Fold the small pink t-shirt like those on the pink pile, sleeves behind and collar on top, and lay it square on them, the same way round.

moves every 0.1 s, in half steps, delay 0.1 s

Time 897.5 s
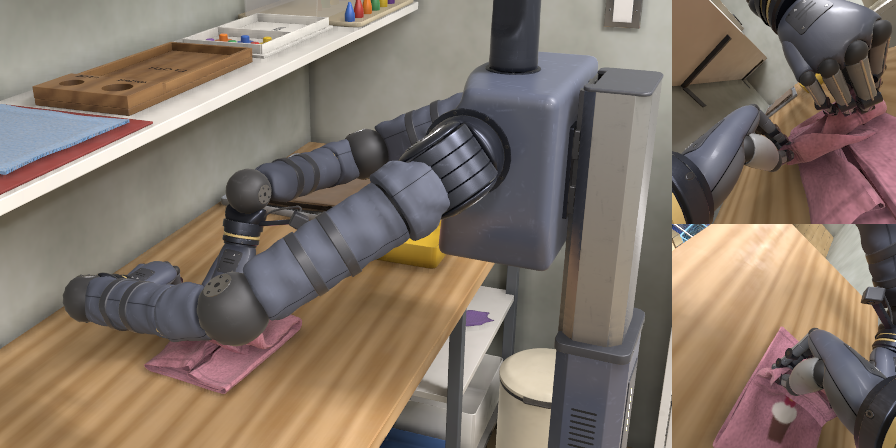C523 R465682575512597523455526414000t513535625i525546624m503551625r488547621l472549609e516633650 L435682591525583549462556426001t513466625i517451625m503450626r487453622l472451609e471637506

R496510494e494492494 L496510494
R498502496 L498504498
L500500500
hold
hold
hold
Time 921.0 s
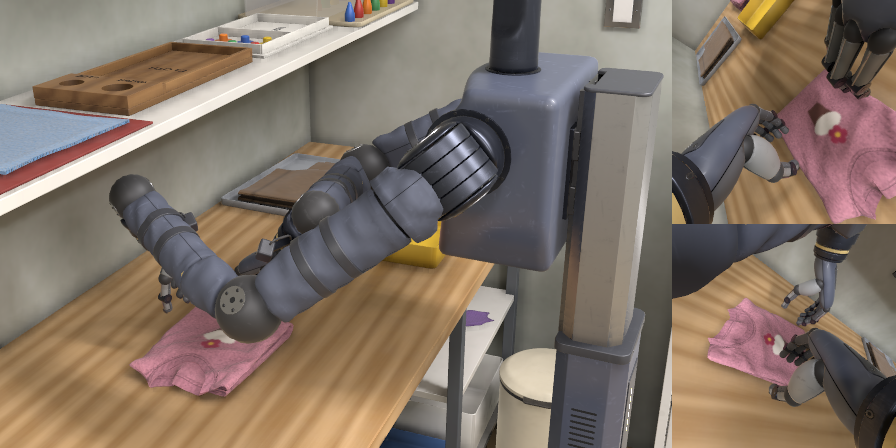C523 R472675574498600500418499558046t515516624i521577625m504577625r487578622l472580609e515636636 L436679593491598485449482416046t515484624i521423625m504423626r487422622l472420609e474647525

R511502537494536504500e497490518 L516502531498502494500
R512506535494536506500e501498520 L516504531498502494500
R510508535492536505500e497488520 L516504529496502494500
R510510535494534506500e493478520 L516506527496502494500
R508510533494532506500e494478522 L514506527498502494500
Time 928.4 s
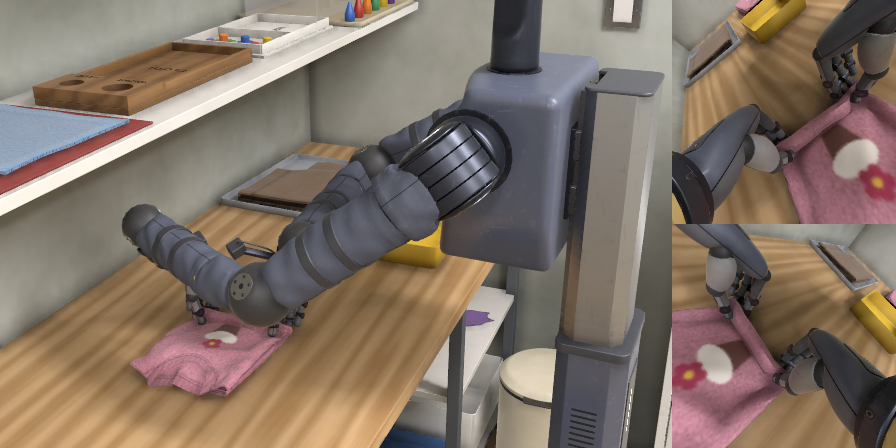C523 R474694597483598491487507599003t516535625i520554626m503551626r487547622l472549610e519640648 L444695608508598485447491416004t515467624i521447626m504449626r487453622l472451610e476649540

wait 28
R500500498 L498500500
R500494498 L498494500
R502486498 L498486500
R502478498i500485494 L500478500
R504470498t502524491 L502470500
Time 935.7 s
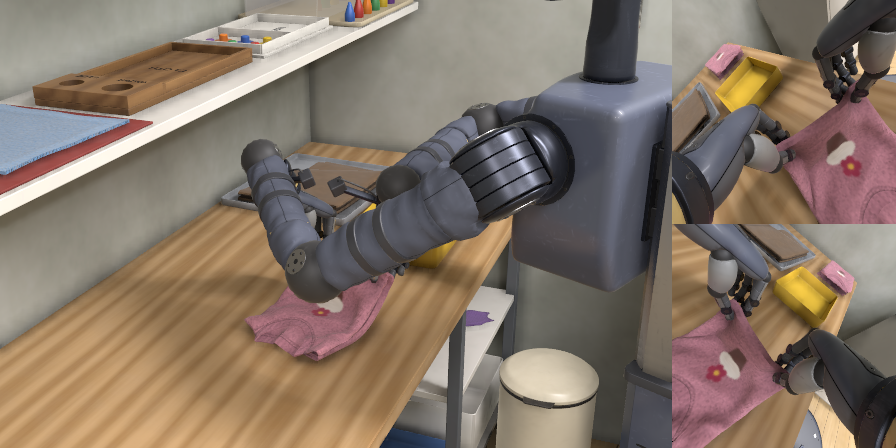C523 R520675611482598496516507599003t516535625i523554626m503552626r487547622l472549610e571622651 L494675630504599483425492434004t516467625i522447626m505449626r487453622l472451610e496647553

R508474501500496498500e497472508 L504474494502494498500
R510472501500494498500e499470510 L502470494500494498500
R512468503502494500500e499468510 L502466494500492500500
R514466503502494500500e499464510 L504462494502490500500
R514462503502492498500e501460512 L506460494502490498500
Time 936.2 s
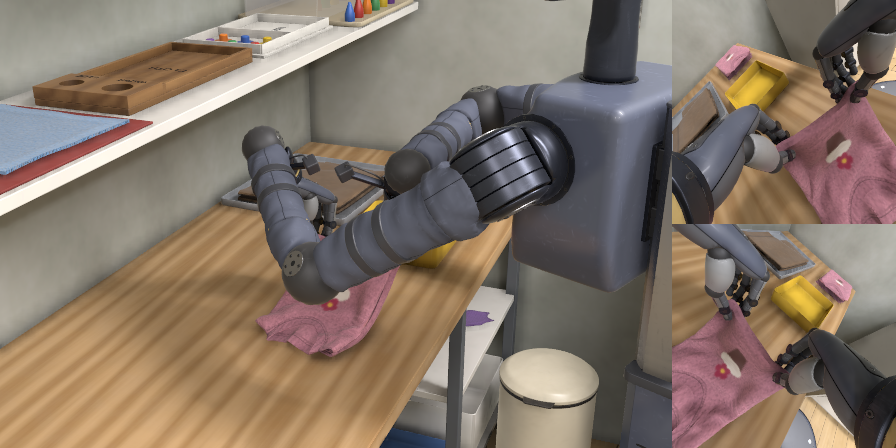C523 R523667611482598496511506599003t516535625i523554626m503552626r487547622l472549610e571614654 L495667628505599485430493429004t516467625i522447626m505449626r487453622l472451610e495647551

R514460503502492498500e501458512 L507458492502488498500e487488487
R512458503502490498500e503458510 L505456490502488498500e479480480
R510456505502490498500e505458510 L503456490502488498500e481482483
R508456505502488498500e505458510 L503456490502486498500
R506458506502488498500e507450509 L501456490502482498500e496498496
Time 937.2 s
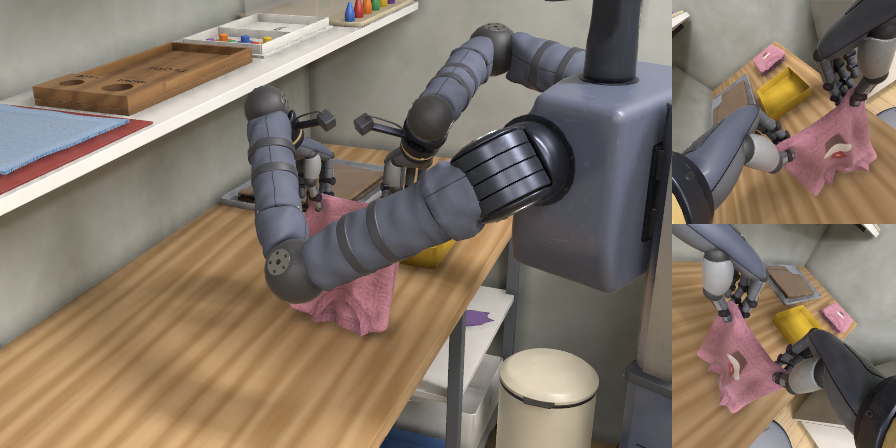C523 R527645615485599498486500599003t517535625i523554626m503552626r487547622l472549610e575587659 L496645623512599493453499412004t515467625i522447626m505448626r487453622l472451610e489642544

R499462514502480500500e525452510 L495464490502478500500
R499464514502480500500i497486494m502492496 L495466490504480498500
R501466514504480500500 L495470490504480498500
R499470514504480498500t501524491 L495474488502480500500
R499470514504480498500 L495474488502480500500
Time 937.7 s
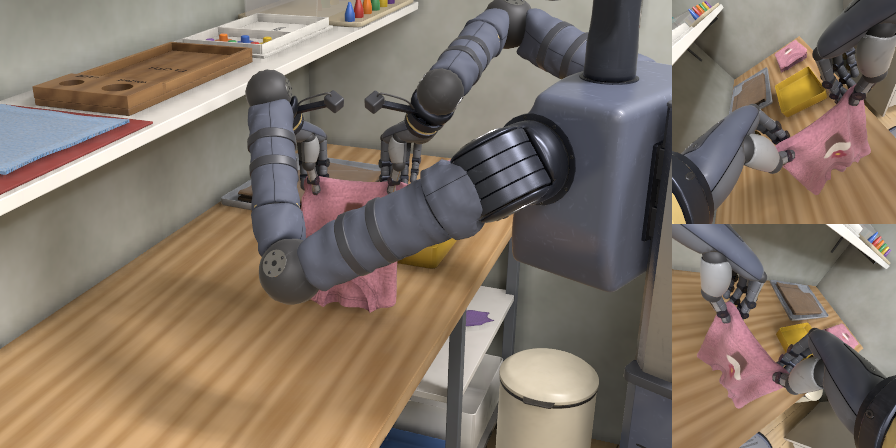C523 R526636618486599498468497595003t517535625i520554626m504552626r487547622l472549610e582575662 L495636621513599498472502404004t515467625i522447626m505448626r487452622l472451610e488641541

R499474514504480500500 L495476488504478498500
R499478514502480500500 L497478490504478498500
R499480514502480500500 L497482488502480500500
R499482512504480500500 L499482488502480500500
R497484510504480500500 L499484488502480500500
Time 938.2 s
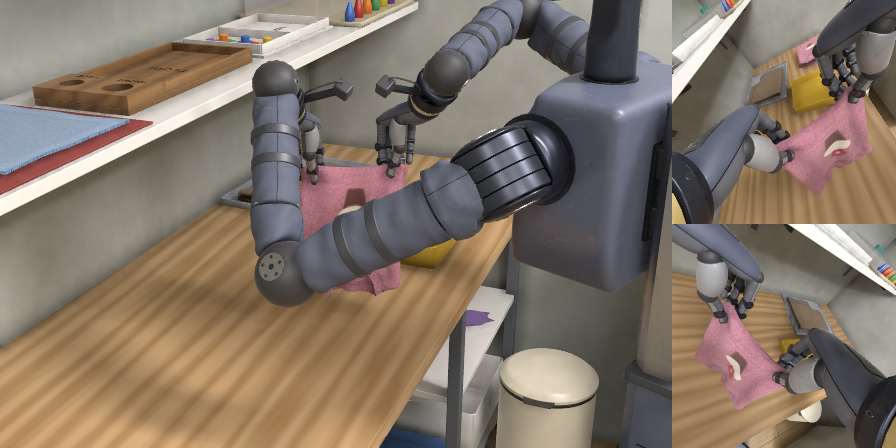C523 R526629622487599499450495587003t517536625i520555626m504552626r487547622l472549610e589571667 L494630618513599504491505401004t515467625i522447626m505448626r487452622l472451610e487640537

R495484510502480502500 L499486488502480502500
R495484512502480502500 L499486488502478502500
R495486514502482500500 L499486490504478500500
R493488512502482500500 L499486490504480500500
R491488509502480502500 L499488488502480500500
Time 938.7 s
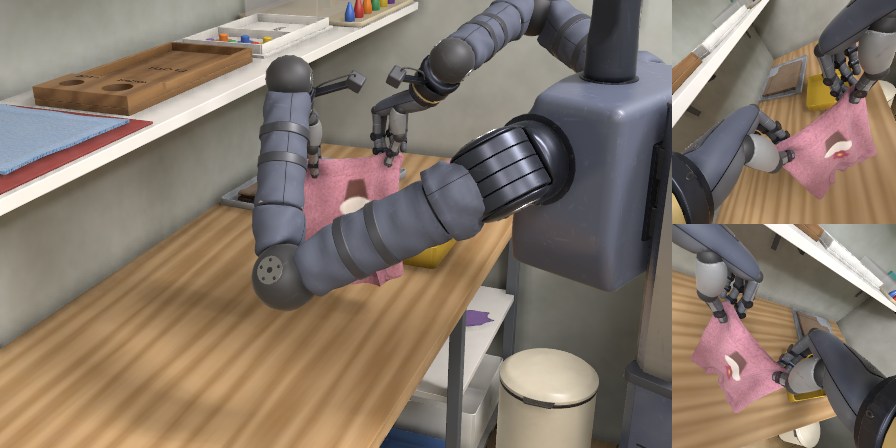C523 R524625625487599498436492576002t517536625i520555626m504552626r487547622l472549610e595571671 L494626615511599509510508401004t515467624i522447626m505448626r487452622l472451610e486640534

R491488509504482502500 L499490488502482500500m500508496
R491490509504484502500 L501492490502482502500
R491492507502484500500 L501492492502484502500
R491494507500486500500 L501494492502486500500e495492488
R493496508502488500500 L501496492502486500500e491486481
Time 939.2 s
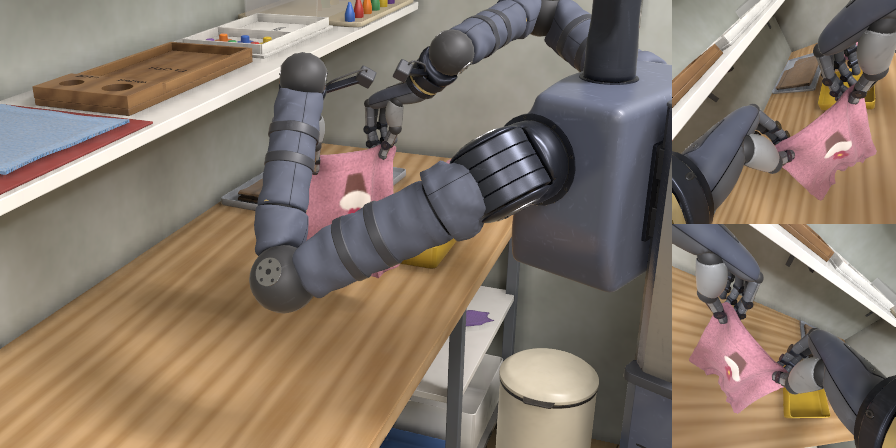C523 R522623627486599499424490564002t518536625i520555626m504552626r487547622l472549610e599572674 L493624613509599513526510404004t515467624i522447626m504448626r487452622l472451610e486639532

R493496508502488502500 L499496492500488500500e491486481
R494496506500488502500 L498496494500490500500e495490490
R496498506500490500500 L500498494502490500500
R496500504502492500500 L502498496502492502500
R496500504502494500500 L500498496500492500500
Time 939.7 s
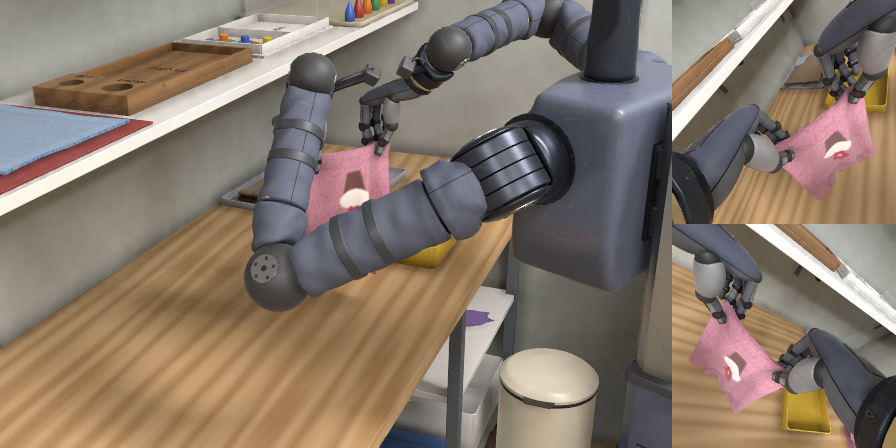C523 R520622629485599498418489556002t518536625i520555627m504552626r487547622l472549610e602573676 L493623611507599515537512408004t515467624i522447626m504448626r487452622l472451610e484637528

R496498502500494500500 L500500496500494500500
R498498502 L500500496500496500500
R500500502500498500500
hold
hold
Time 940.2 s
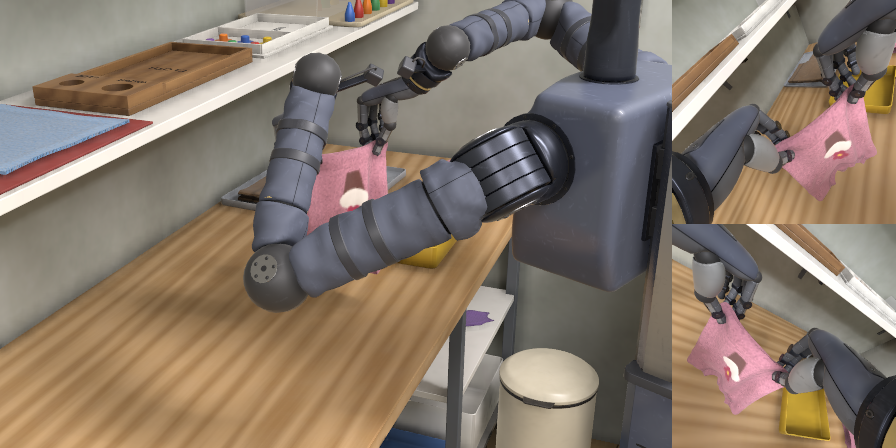C523 R519622630485599498416489553002t518536625i520555627m504552626r487547622l472549610e603574677 L493623610506599516540512409004t514467624i522447626m504448626r487452622l472451610e484637528

hold
hold
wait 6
Le503510508
Le514526527
Le525538544
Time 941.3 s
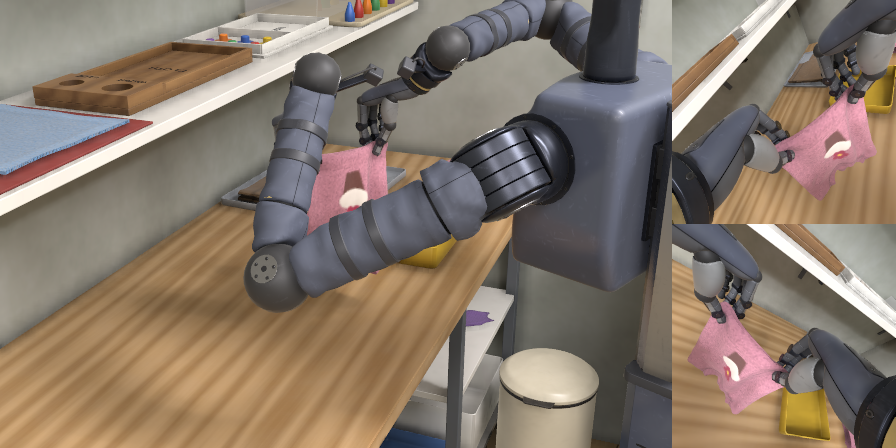C523 R519622630485599498416489553002t518536625i520555627m504552626r487547622l472549610e603574677 L493623610506599516540512409004t514467624i522447626m504448626r487452622l472451610e484637528

Le531540550
Le532538552
Le529530546
hold
hold
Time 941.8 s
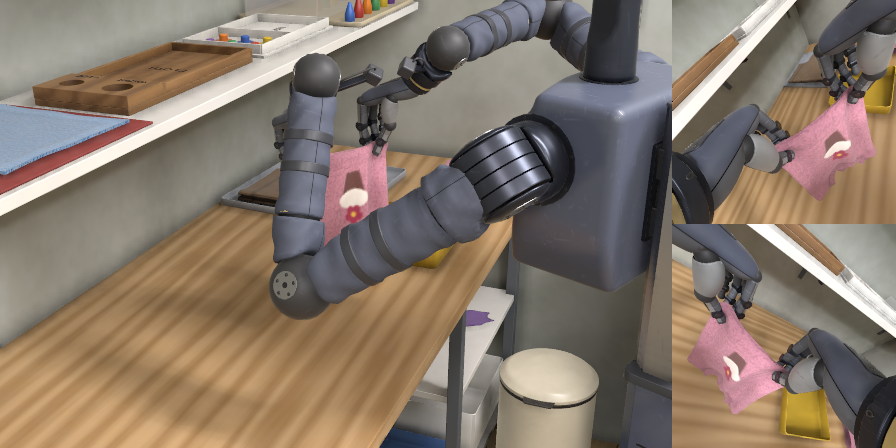C523 R519622630485599498416489553002t518536625i520555627m504552626r487547622l472549610e603574677 L493623610507599516540512409004t514467624i522447626m504448626r487452622l472451610e492647541

hold
hold
B500500500
B503500495
B509500484
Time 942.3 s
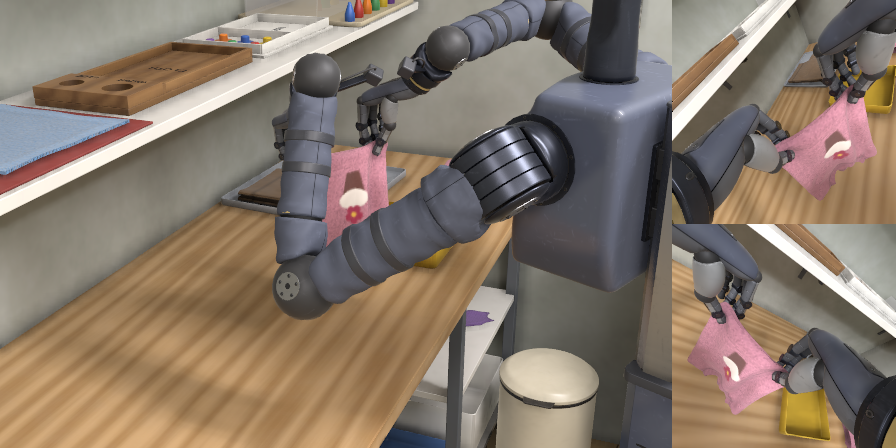C523 R519622630485599498416489553002t518536625i520555627m504552626r487547622l472549610e603574677 L493623610506599515540512409004t514467624i522447626m504448626r487452622l472451610e492647541

B516499467
R500502506 L498502506 B523499450
L501502510 B530498437
R503500508 B535497427
B538496419
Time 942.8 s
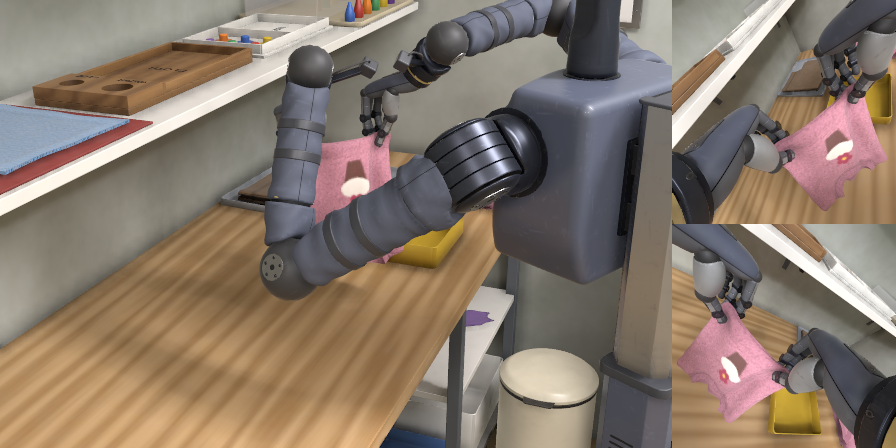C523 R521622645485599500422488562002t518536625i520555627m504552626r487547622l472549610e610574684 L494623629508599515530512405004t515467624i522447626m504448626r487452622l472451610e485647561

B540496417
L502498500 B541496417
B540495419
B538496424
B535496434
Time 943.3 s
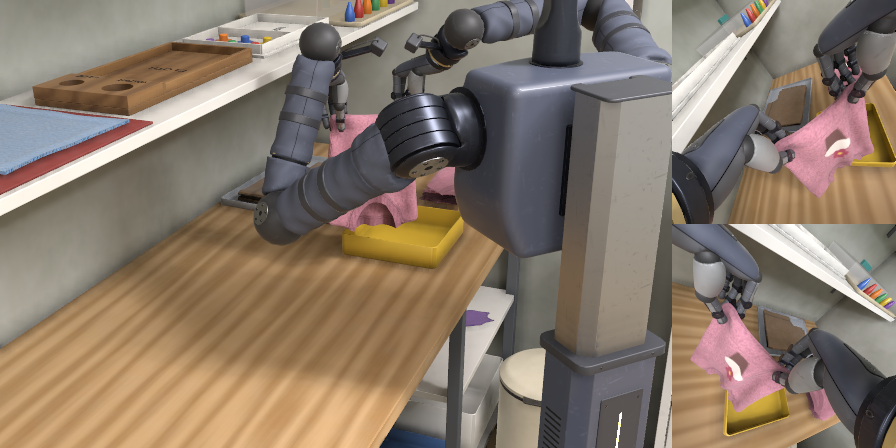C523 R538622684486599504443489581002t517536625i520555627m504552626r487547622l472549610e634574694 L507623676512599512502512401004t515467625i522447626m504448626r487452622l472451610e480647613

B530497445
L498498496 B524497456
R498498494 B517497471
L496498494 B509498485
R496498496
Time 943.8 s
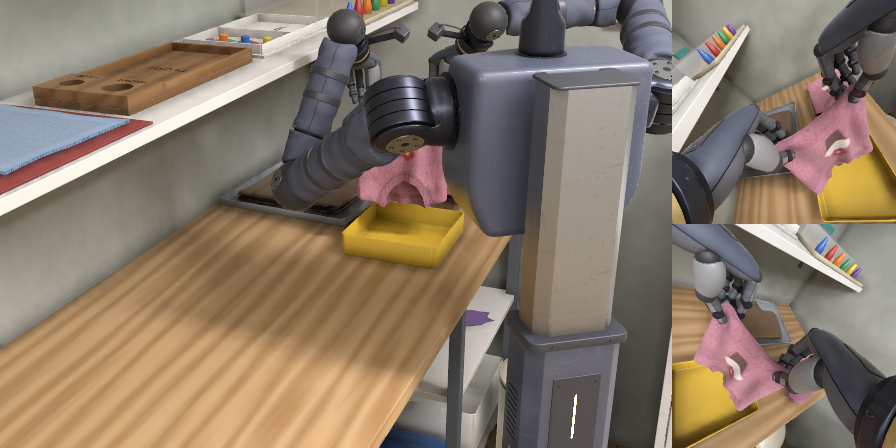C523 R556622706487599506460489591002t517536625i520555627m504552626r487547622l472549610e652574698 L523623705514599509483511402004t516467625i522447626m504448626r487452622l472451610e484647648

B500498500
B501498498
B502498495
B504498494
B504498492
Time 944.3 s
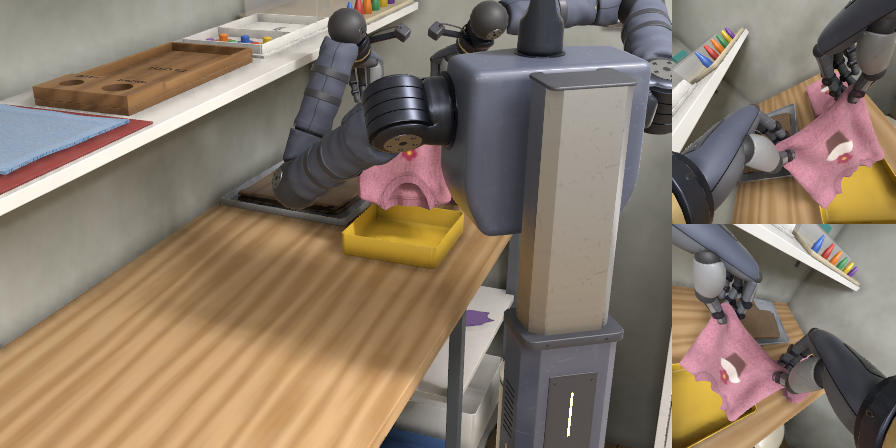C523 R556622707487599507461489591002t517536625i520555627m504552626r487547622l472549610e652574698 L524623706514599509482512402004t516467625i522447626m504448626r487452622l472451610e484647650

B505498492
B505498491
B506498490
L500500500 B507498489
R502500500 B508498488
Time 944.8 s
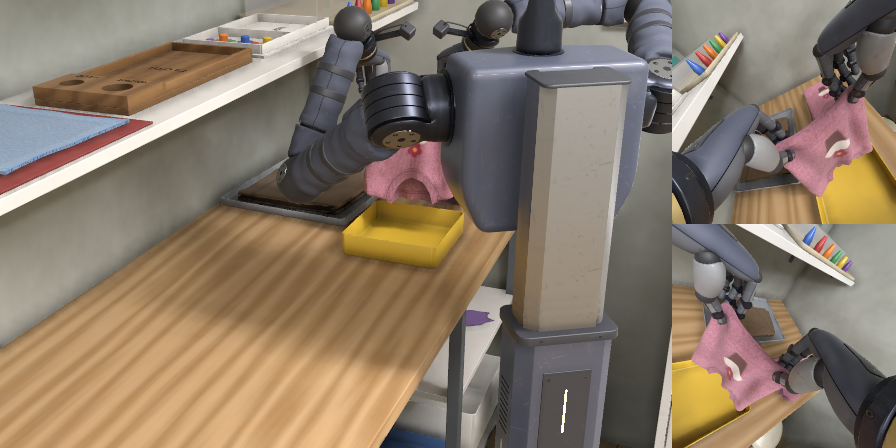C523 R560622711487599507464489593002t517536625i520555627m504552626r487547622l472549610e656574699 L528623711514599509478512403004t516467625i522447626m504448626r487452622l472451610e486647656

B508498488
B508498487
B508498486
B509498485
B509498484
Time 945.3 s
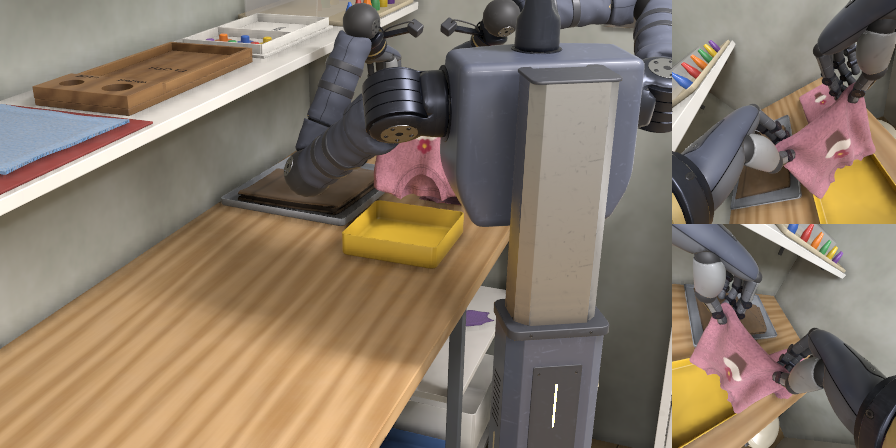C523 R566622717488599508469489595002t517536625i520555627m504552626r487547622l472549610e661574699 L534623719515599508472512405004t516467625i522447626m504448626r487452622l472451610e489647666

B509498485
B509498485
B509498485
B509498486
B509498486
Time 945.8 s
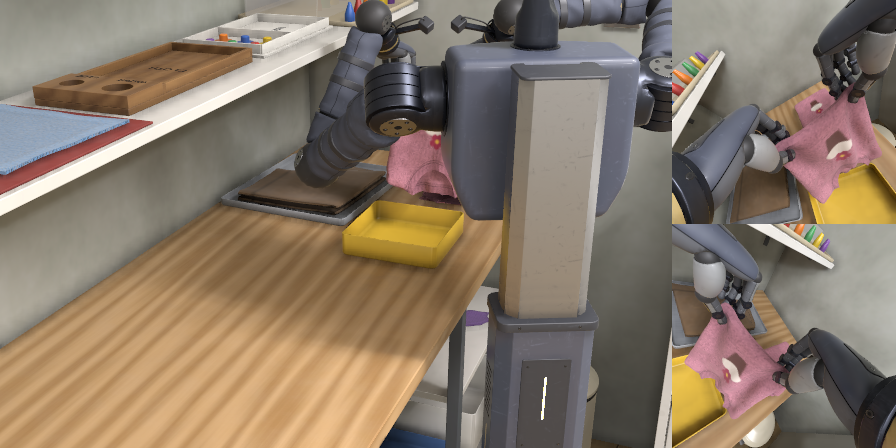C523 R574622723488599509476489596002t517536625i520555627m504552626r487547622l472549610e667574699 L542623727515599507466512407004t516466625i522447626m504448626r487452622l472451610e493647678

B508498486
B508498486
B508498486
B507498487
B507498488
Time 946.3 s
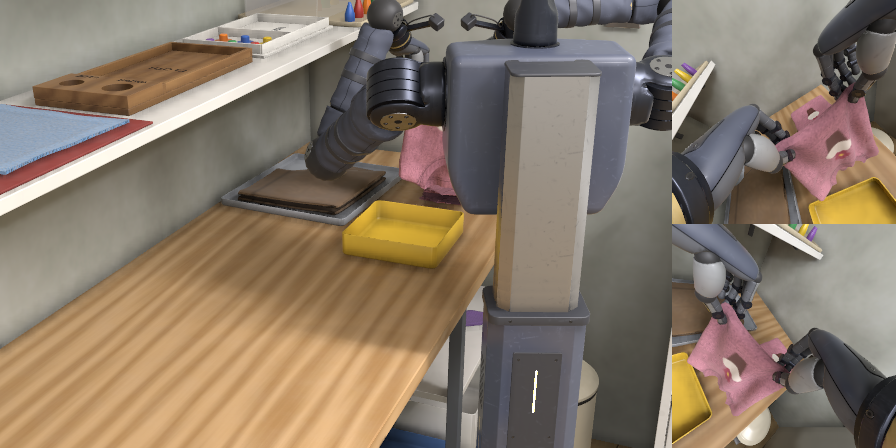C523 R581622729489599510482489598002t517536625i520555627m504552626r487547622l472549610e673574699 L550623735516599506460512409004t516466625i522447626m504448626r487453622l472451610e498647689

B506498487
B506498489
B505498490
B505498490
B504498491
